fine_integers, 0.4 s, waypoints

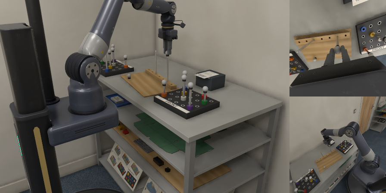R 589 144 202, -1 -1 -100, 0 -100 1, 23. Base. Camera -286 -1011 556, 49 78 -39, 84 -54 -2
58891,14446,20175,31358,-52,-86,2280,0,0,0

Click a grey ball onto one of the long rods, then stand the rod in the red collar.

58842,14404,17934,31372,-54,-44,1277,7,12,-5
